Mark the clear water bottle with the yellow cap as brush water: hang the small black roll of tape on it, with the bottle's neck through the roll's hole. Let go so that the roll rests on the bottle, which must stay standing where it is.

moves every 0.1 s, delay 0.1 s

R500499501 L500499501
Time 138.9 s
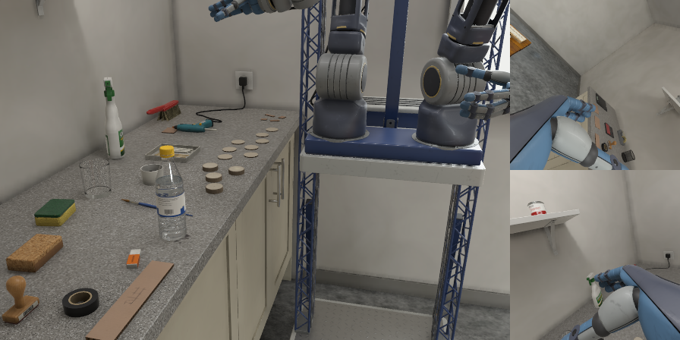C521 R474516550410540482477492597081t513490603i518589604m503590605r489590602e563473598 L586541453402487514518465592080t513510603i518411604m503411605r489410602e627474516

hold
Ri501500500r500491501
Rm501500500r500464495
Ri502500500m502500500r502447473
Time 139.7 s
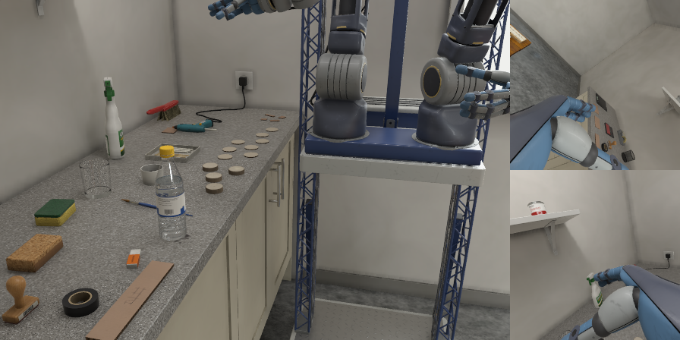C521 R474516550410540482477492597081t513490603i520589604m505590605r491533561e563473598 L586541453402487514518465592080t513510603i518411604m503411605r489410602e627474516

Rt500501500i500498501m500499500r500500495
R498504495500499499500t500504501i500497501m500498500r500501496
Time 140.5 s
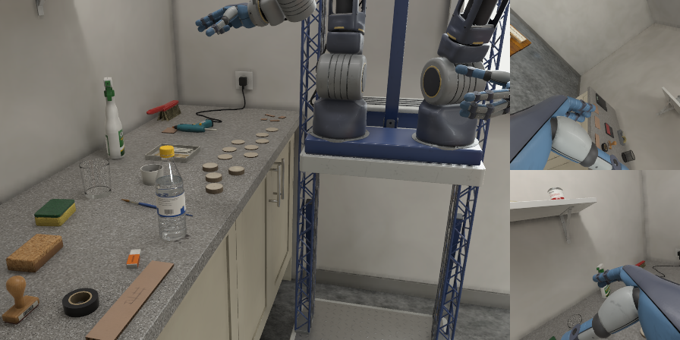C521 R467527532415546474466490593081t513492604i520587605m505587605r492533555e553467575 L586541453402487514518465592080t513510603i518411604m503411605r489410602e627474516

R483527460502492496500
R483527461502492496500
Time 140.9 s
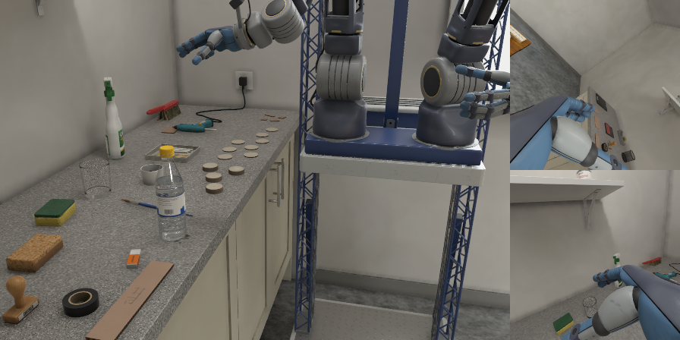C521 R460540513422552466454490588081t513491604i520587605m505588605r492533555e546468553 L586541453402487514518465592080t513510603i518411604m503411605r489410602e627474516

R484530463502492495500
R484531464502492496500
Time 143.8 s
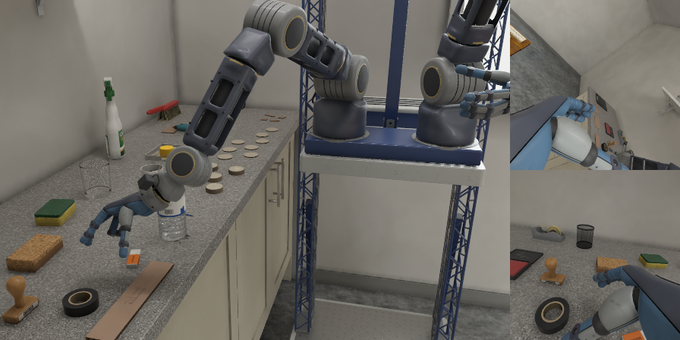C521 R427615448466576444414500551081t513492604i520587605m505587605r492533555e508521497 L586541453402487514518465592080t513510603i518411604m503411605r489410602e627473516

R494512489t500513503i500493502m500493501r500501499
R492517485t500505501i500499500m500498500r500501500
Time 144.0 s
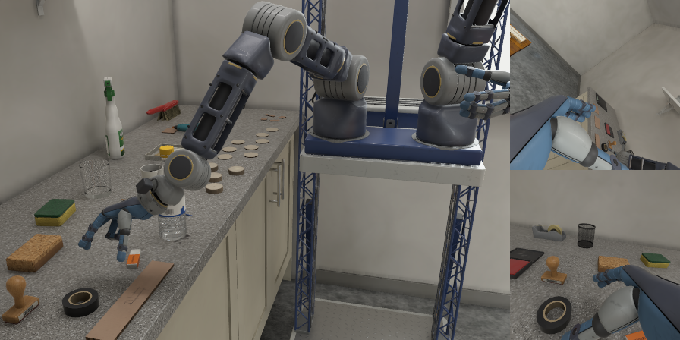C521 R425618446467576444414500551076t513496605i520585606m505585606r491534555e507524496 L586541453402487514518465592080t513510603i518411604m503411605r489410602e627474516

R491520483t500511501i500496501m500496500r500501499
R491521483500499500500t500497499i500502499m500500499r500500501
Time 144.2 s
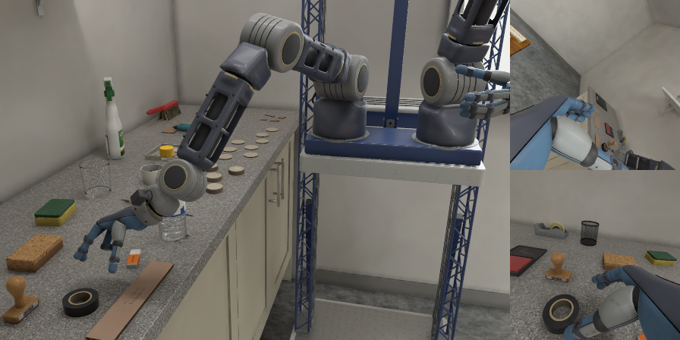C521 R423622442467576444414500551069t513501606i520581607m505583606r492534554e505531494 L586541453402487514518465592080t513510603i518411604m503411605r489410602e627473516

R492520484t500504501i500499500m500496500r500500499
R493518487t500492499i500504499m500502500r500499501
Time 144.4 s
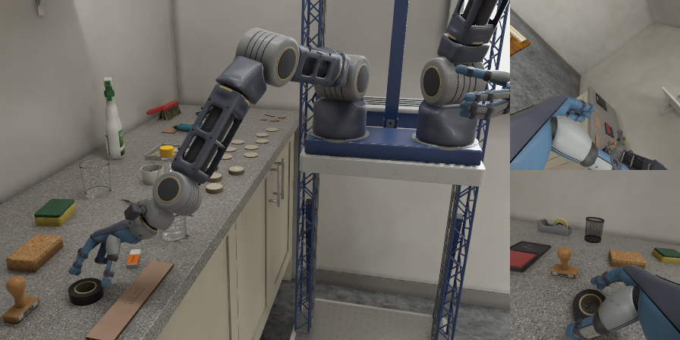C521 R421627438467576444414500551067t513501606i520580607m505582605r492534555e503538494 L586541453402487514518465592080t513510603i518411604m503411605r489410602e627473516

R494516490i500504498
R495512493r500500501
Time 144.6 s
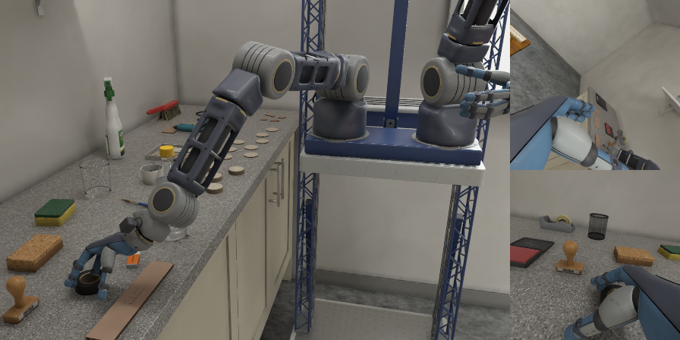C521 R420631436467576444414500551072t513497606i519581607m505583605r492533555e501543494 L586541453402487514518465592080t513510603i518411604m503411605r489410602e627473516

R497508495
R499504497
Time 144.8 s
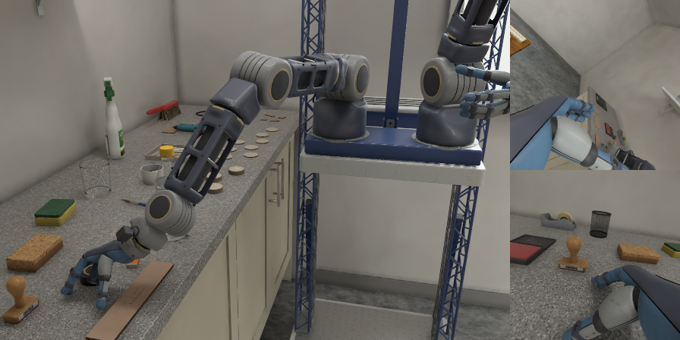C521 R419633434467576444414500551074t513495605i519580607m505584605r492534555e500547494 L586541453402487514518465592080t513510603i518411604m503411605r489410602e627473516

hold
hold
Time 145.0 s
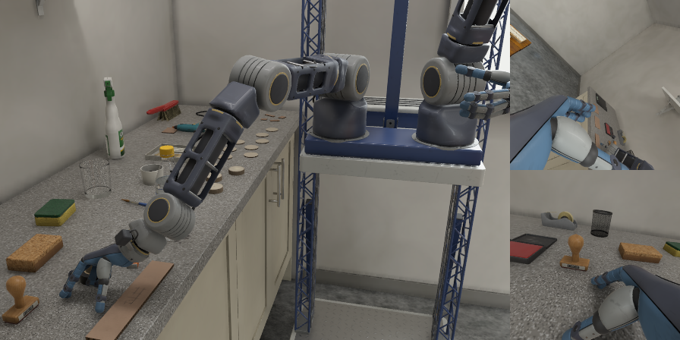C521 R419634434467576444414500551075t513495605i519580607m505584605r492534555e500547494 L586541453402487514518465592080t513510603i518411604m503411605r489410602e627473516

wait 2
R501489504500503499500
R503479509500507499500
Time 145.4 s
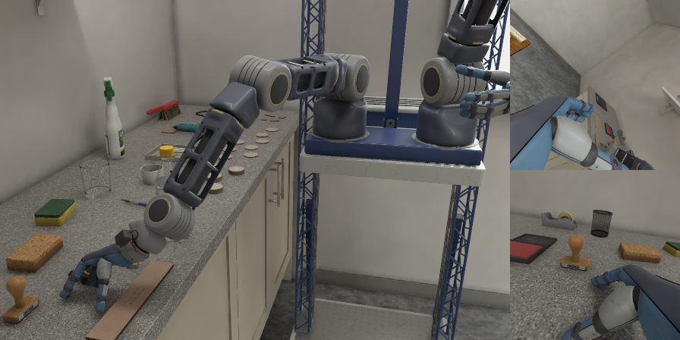C521 R419633434467576444414500551075t513495605i519580607m505584605r492534555e500546494 L586541453402487514518465592080t513510603i518411604m503411605r489410602e627474516

R505474518500511499500 L501499502
R507477528500514499500
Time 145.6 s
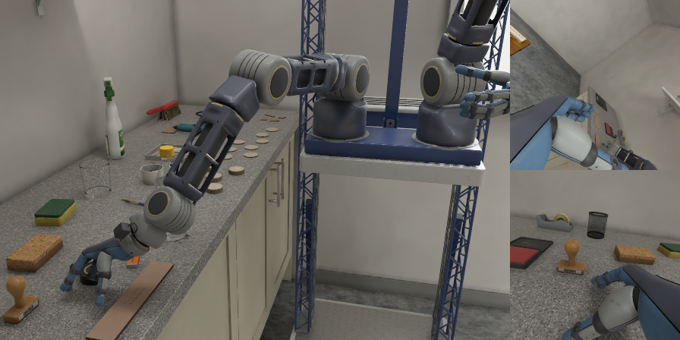C521 R419628436464576447418500557075t513495605i519580607m505584605r492534555e501540495 L586541453402487514518465592080t513510603i518411604m503411605r489410602e627473516

R507481536501515500500
R507488539501515500500
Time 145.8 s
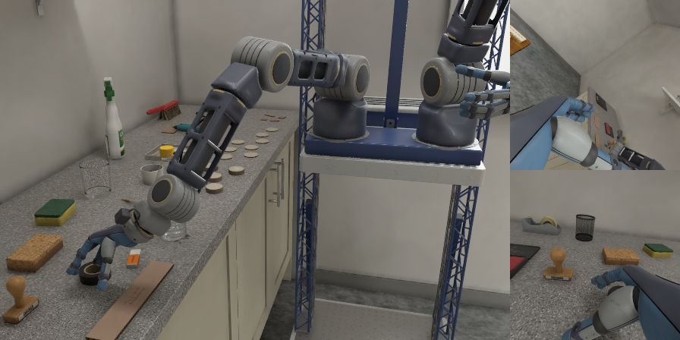C521 R421623443458577451425501566075t513495605i519580607m505584605r492534555e502533495 L586541453402487514518465592080t513510603i518411604m503411605r489410602e627473516

R507495537501516499500
R507500533501515499500
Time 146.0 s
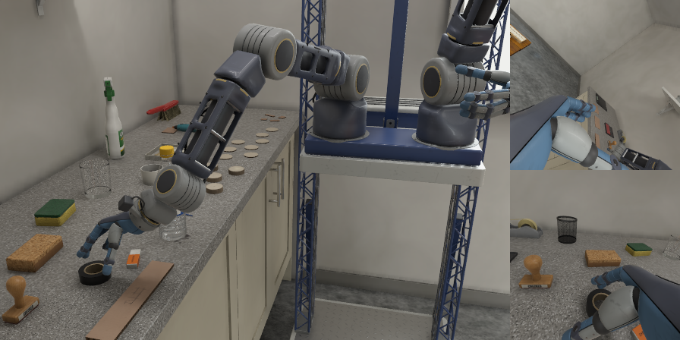C521 R422621452453577457433500574075t513495605i519581607m505584605r492534555e503529496 L586541453402487514518465592080t513510603i518411604m503411605r489410602e627473516

R506502526501512499500
R505503520500509500500
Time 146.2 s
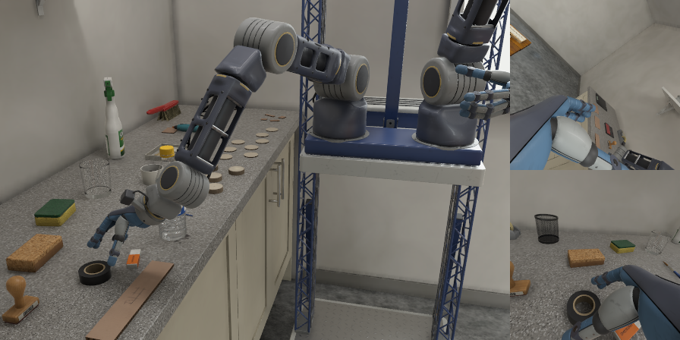C521 R423622459449578463441500581075t513495605i519581607m505584605r492534555e503528497 L586541453402487514518465592080t513510603i518411604m503411605r489410602e627473516

R503502511500505500500
hold
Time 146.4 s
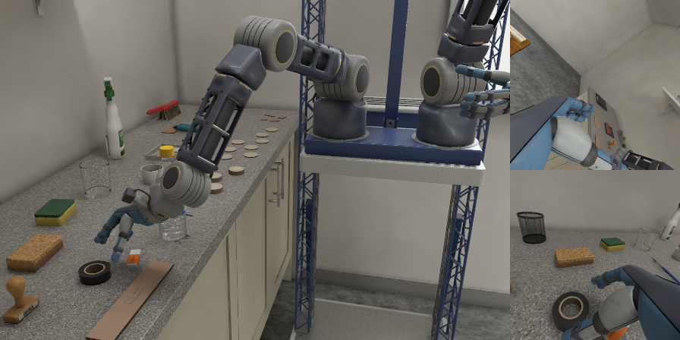C521 R424623463447578466446500584075t513495605i519581607m505584605r492534555e503528497 L586541453402487514518465592080t513510603i518411604m503411605r489410602e627473516

hold
hold
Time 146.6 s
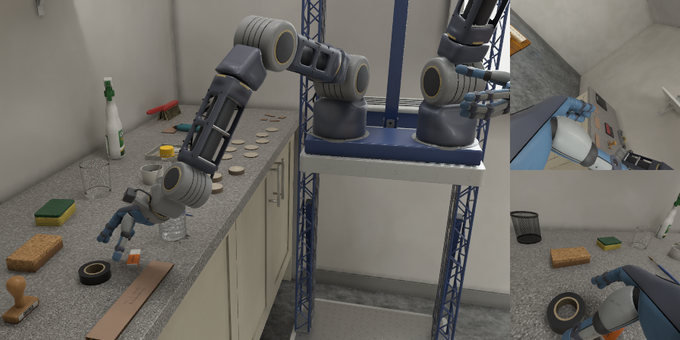C521 R424623463447578466446501584075t513495605i519581607m505584605r492534555e503528497 L586541453402487514518465592080t513510603i518411604m503411605r489410602e627473516

hold
R495507497
R489515492
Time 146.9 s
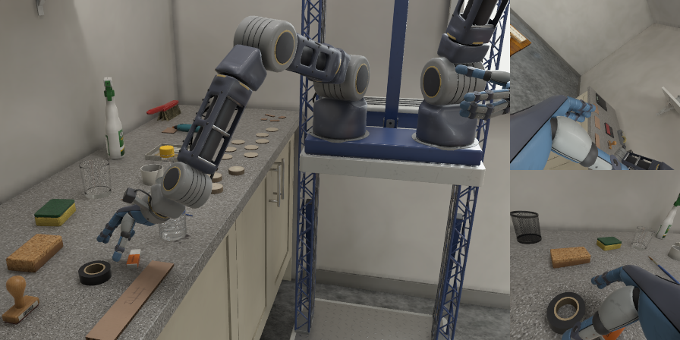C521 R424623462447578466446500584075t513495605i519581607m505584605r492534555e502530497 L586541453402487514518465592080t513510603i518411604m503411605r489410602e627473516

R488518491
R489517492
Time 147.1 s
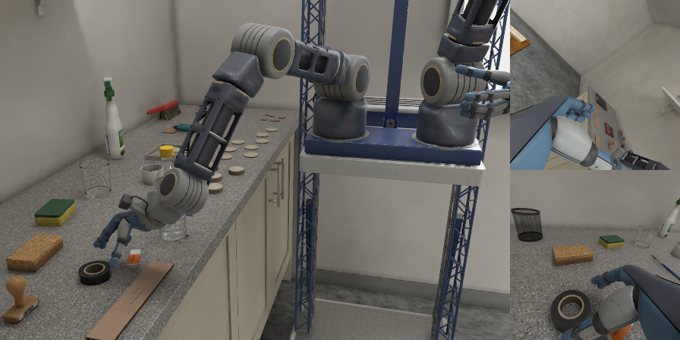C521 R421627460447578466446500584075t513495605i519581607m505584605r492534555e500536496 L586541453402487514518465592080t513510603i518411604m503411605r489410602e627473516

R492514495
R494510497
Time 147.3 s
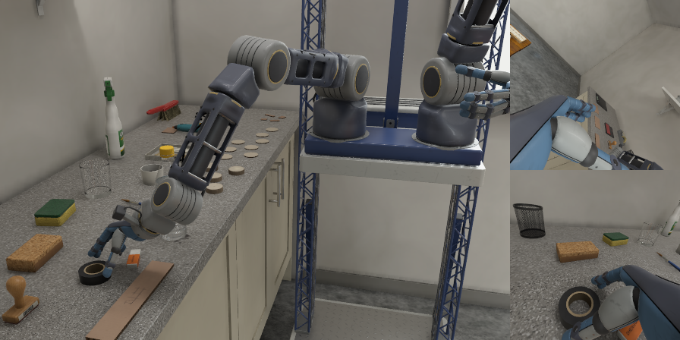C521 R419631459447578466446500584075t513495605i519581607m505584605r492534555e499541496 L586541453402487514518465592080t513510603i518411604m503411605r489410602e627473516

R497505499
R499501500500500501500
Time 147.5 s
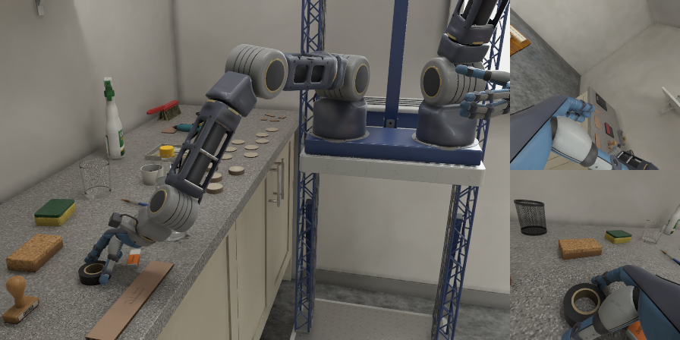C521 R418633458447578466446500584075t513495605i519581607m505584605r492534555e498543496 L586541453402487514518465592080t513510603i518411604m503411605r489410602e627473516

hold
hold
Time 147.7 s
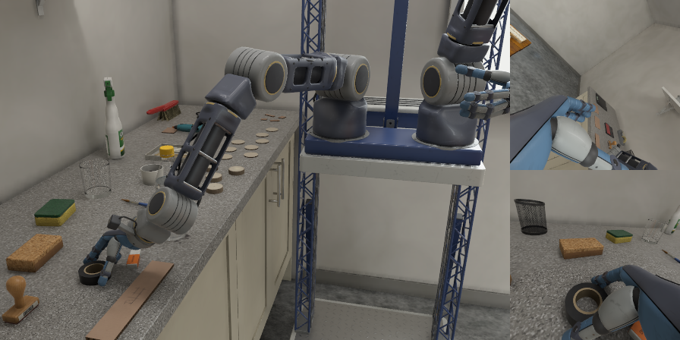C521 R418634458447578466446500584076t513495605i519582607m505584605r492534555e498543496 L586541453402487514518465592080t513510603i518411604m503411605r489410602e627473516

Rt500504500i500501499m500495500
Ri500501499
Rm500495500
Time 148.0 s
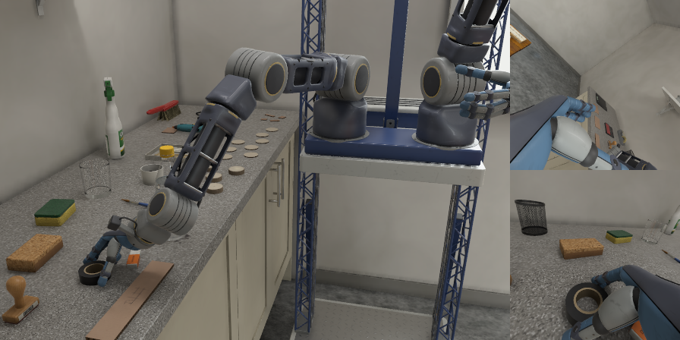C521 R417634458447578466446500584072t513497605i519580607m506582605r492534555e498543496 L586541453402487514518465592080t513510603i518411604m503411605r489410602e627473516

Rt500503499i501503498m500495500
R501499501i501503498m500495500
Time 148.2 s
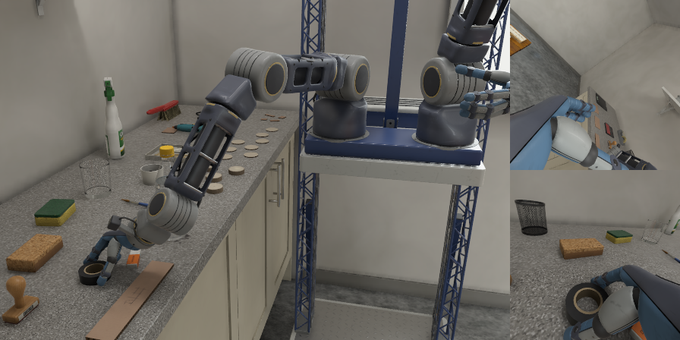C521 R417634458447578466446500584067t513500605i519579607m506580605r492534555e498543496 L586541453402487514518465592080t513510603i518411604m503411605r489410602e627473516

Rt500504499i501503498m500495500
Rt500505500i500508498m499495500
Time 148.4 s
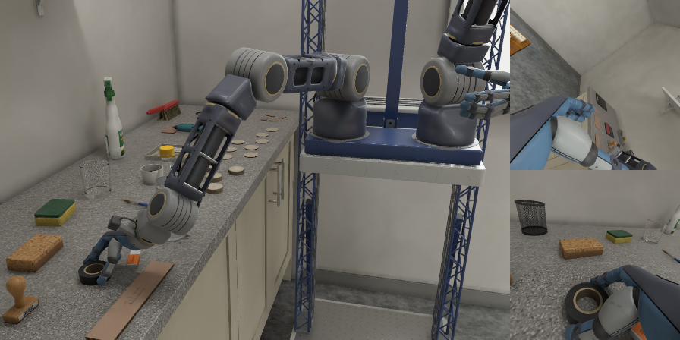C521 R418634458447578466446500584064t513502604i520579607m506577605r492534555e498543496 L586541453402487514518465592080t513510603i518411604m503411605r489410602e627473516

Rt500506500m499495500
Rt500507500m500495500
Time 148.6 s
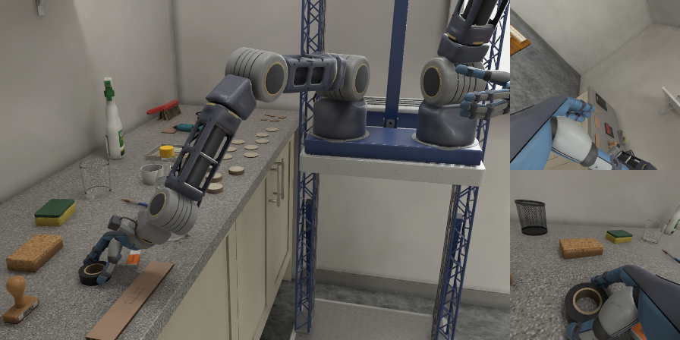C521 R418634458447578466446500584063t513504604i520585606m505575605r492534555e498543496 L586541453402487514518465592080t513510603i518411604m503411605r489410602e627473516

Rt500504500i500501499m500499500
Rt500509500i500497501m500496500r500500499
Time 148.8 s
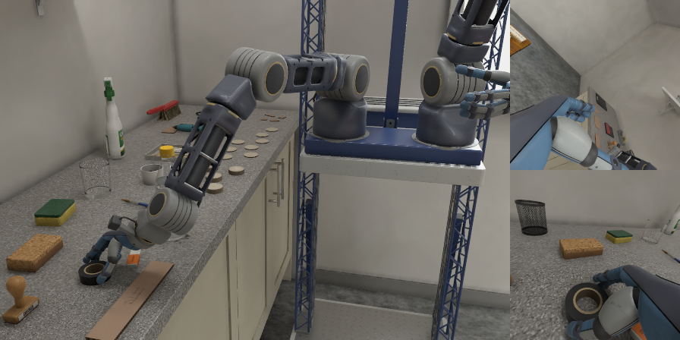C521 R418634458447578466446500584062t513505604i520586605m506575605r492534555e498543496 L586541453402487514518465592080t513510603i518411604m503411605r489410602e627473516

Rt500515500i500494502m500492500r500500497
R500497501t500516499i500494502m499491499
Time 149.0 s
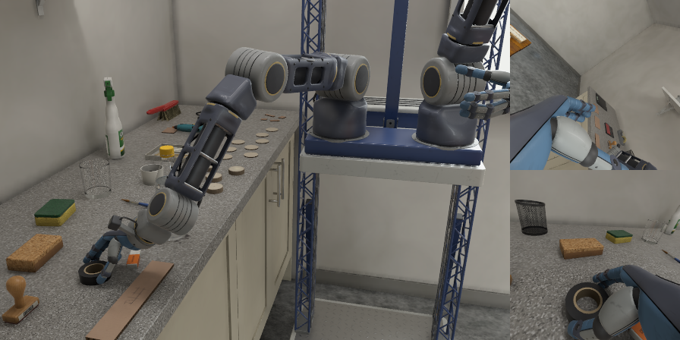C521 R418634458447578466446500584060t513507604i520584606m506575605r492534554e498543496 L586541453402487514518465592080t513510603i518411604m503411605r489410602e627473516

R501488502t500515499i500494501m499489499
R502476503t500513499r500500498
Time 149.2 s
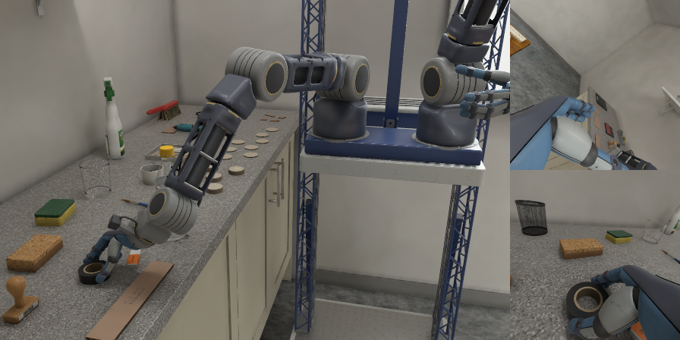C521 R418632458447578466446500584056t513509605i520579607m505576605r492534553e498541496 L586541453402487514518465592080t513510603i518411604m503411605r489410602e627473516

R504464506500499500500m500487498r500500498
R506456511500497500500t500514498r500500498e510457507
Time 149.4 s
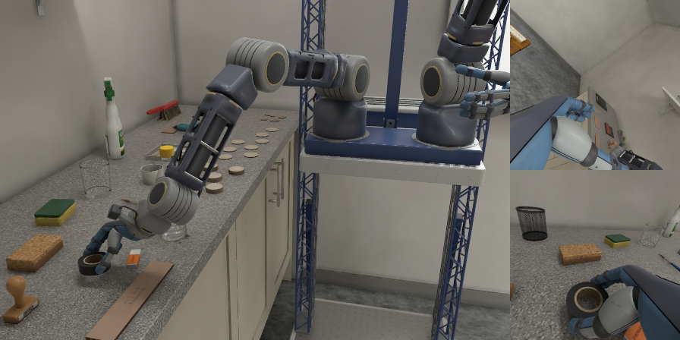C521 R419624459447578466446500584056t513509605i520579607m505576605r492534551e499534497 L586541453402487514518465592080t513510603i518411604m503411605r489410602e627473516

R510452516500496499500e514450511
R514452519500496499500i500498500m501487498r500500498
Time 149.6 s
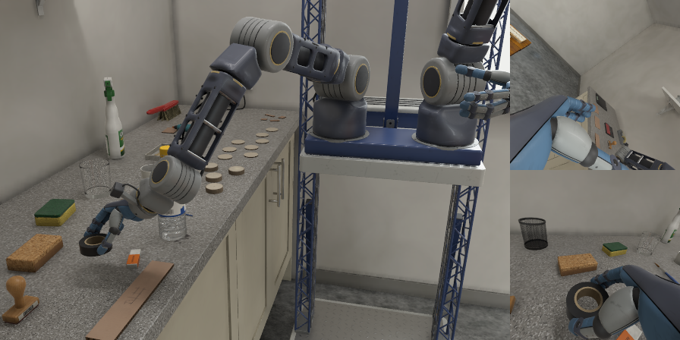C521 R421614462449578464443500582056t514509604i520579607m505576605r492534550e503523500 L586541453402487514518465592080t513510603i518411604m503411605r489410602e627474516

R516453522501496499500
R518454525501495499500
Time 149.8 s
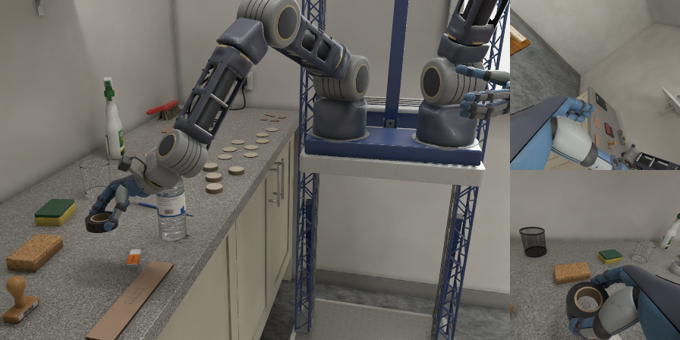C521 R424604467450578463440500580056t514509604i520578607m505576605r492534549e506511504 L586541453402487514518465592080t513510603i518411604m503411605r489410602e627474516

R519456527500495500500t499515498r500501498
R520458529500495500500
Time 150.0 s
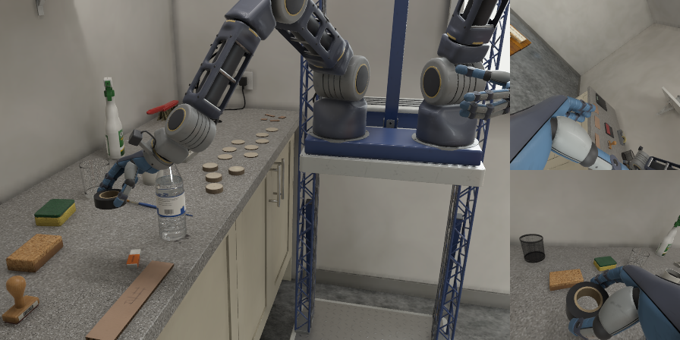C521 R428594472452578461437500578056t513509604i520578607m506576605r492534548e511501510 L586541453402487514518465592080t513510603i518411604m503411605r489410602e627474516

R521460531501495499500
R523463533501495499500
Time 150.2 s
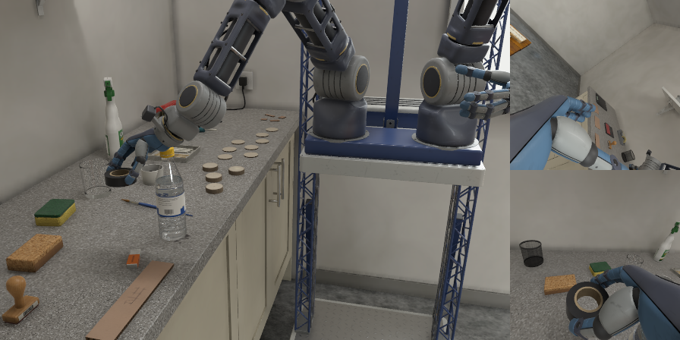C521 R433585479454579459434500575056t513509604i520578607m506576605r492535547e516491517 L586541453402487514518465592080t513510603i518411604m503411605r489410602e627474516

R525467536500496499500t499515499r500501499
R526472537500496500500
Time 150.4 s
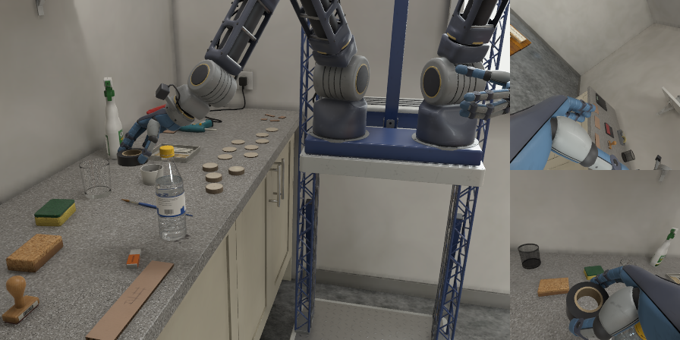C521 R439578487456579458431500573056t513509604i520578607m506576605r492535547e522483525 L586541453402487514518465592080t513510603i518411604m503411605r489410602e627474516

R525482535501496500500
R523492532
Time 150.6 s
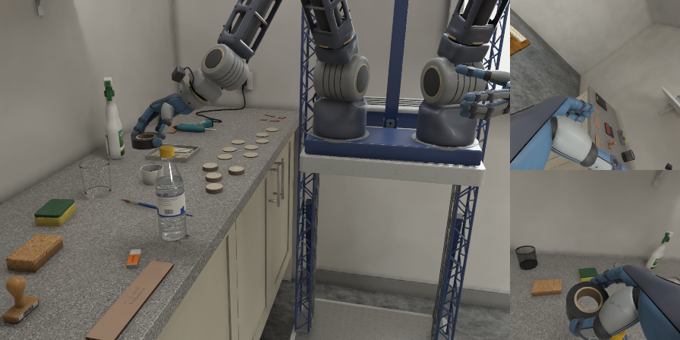C521 R444573494457579457429500570056t512508605i520578607m506576605r491536546e527478532 L586541453402487514518465592080t513510603i518411604m503411605r489410602e627474516

R516502523500499499500
R509510513
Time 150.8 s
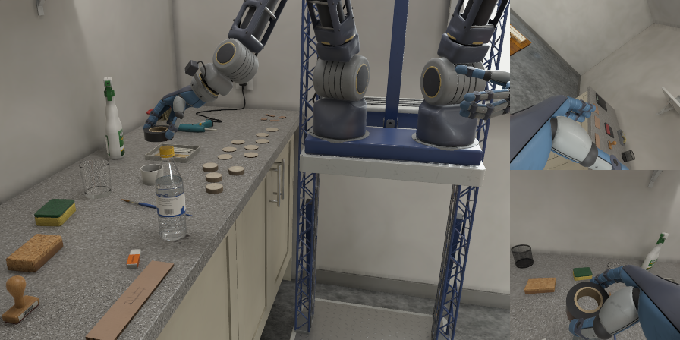C521 R448574500458580457428500570056t512508605i520578607m506576605r491536546e529476535 L586541453402487514518465592080t513510603i518411604m503411605r489410602e627474516

R504509506
R501504503
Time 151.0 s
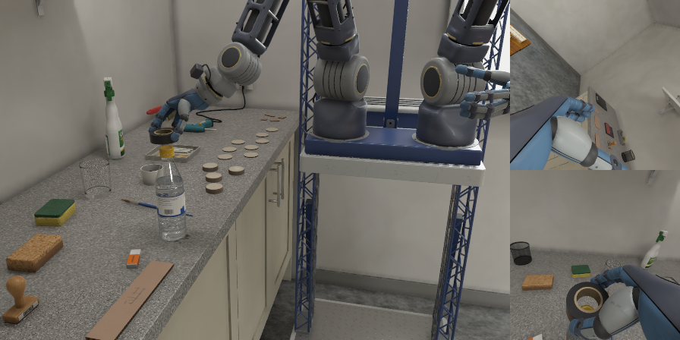C521 R449576501458580457428500570056t512508605i520578607m506576605r491536546e528476535 L586541453402487514518465592080t513510603i518411604m503411605r489410602e627474516

hold
R501500501
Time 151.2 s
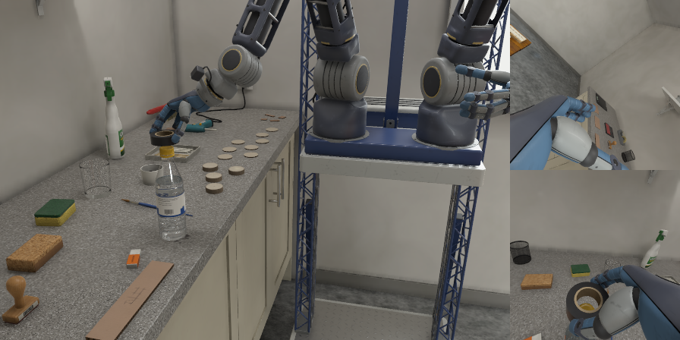C521 R449576501458580457428500570056t512508605i520578607m506576605r491536546e528476534 L586541453402487514518465592080t513510603i518411604m503411605r489410602e627474516

hold
hold
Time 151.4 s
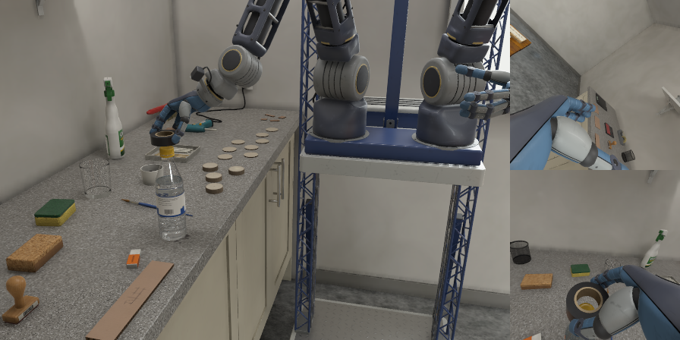C521 R449576501458580457428500570056t512508605i520578607m506576605r491536546e528476534 L586541453402487514518465592080t513510603i518411604m503411605r489410602e627474516

R501501501
R501503501
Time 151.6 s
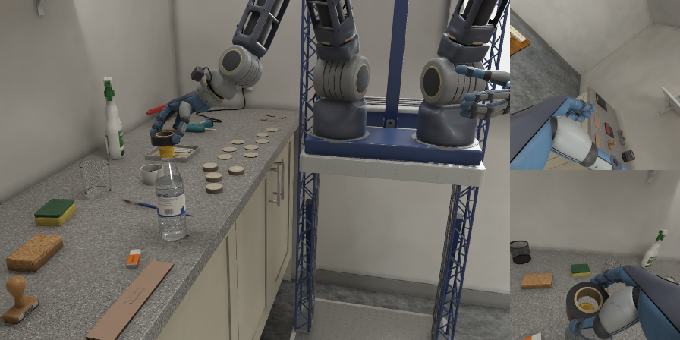C521 R450577501458580457428500570056t512508605i520578607m506576605r491536546e528476534 L586541453402487514518465592080t513510603i518411604m503411605r489410602e627474516

R501504501
R501504501t501515498
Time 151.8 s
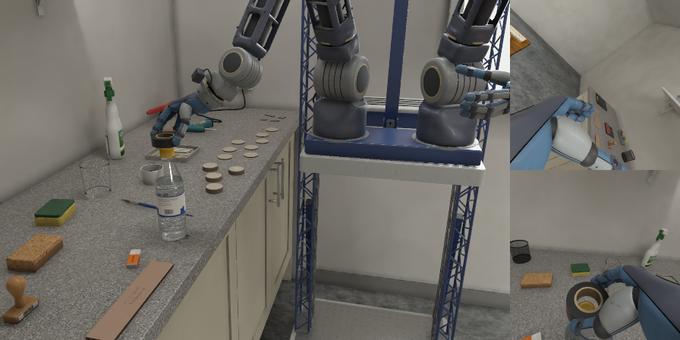C521 R450578501458580457428500570056t512508605i520578607m506576605r491536546e528477533 L586541453402487514518465592080t513510603i518411604m503411605r489410602e627474516

R501506501
R501509501
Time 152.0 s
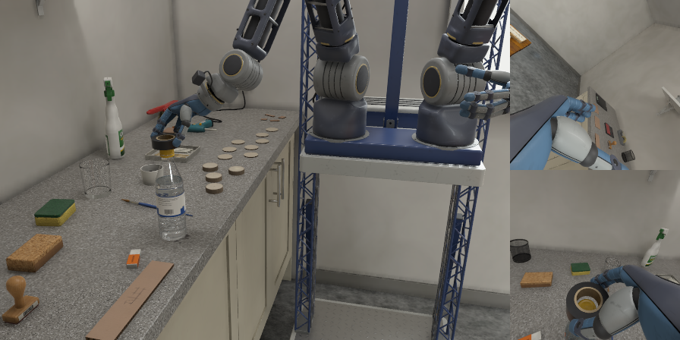C521 R450579501458580457428500570056t513509604i520578607m506576605r491536546e527477533 L586541453402487514518465592080t513510603i518411604m503411605r489410602e627474516

R500511501
R500512501
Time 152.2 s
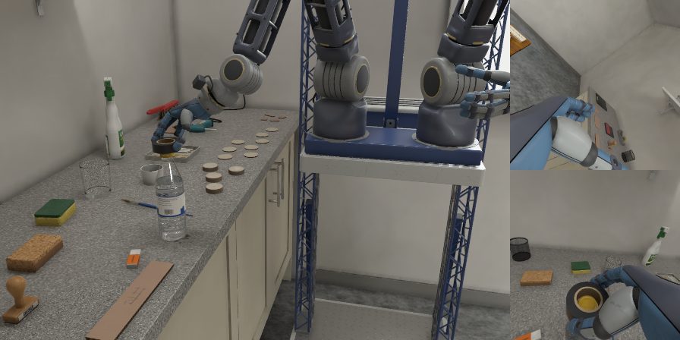C521 R450582501458580457428500570056t513509604i520578607m506576605r491536546e526479531 L586541453402487514518465592080t513510603i518411604m503411605r489410602e627474516

R500513501
R500513501
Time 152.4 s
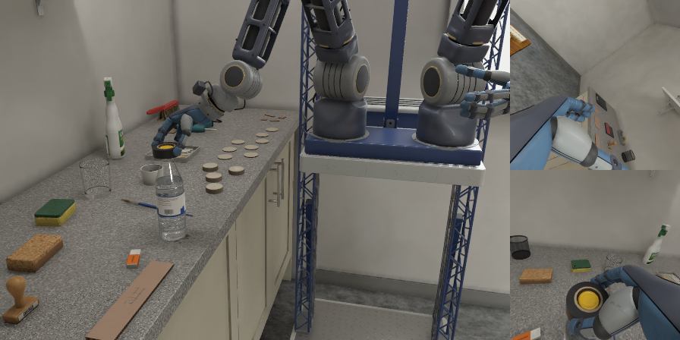C521 R450585501458580457428500570056t513509604i520578607m506576605r491536546e524480529 L586541453402487514518465592080t513510603i518411604m503411605r489410602e627474516

R500510501
R501508501
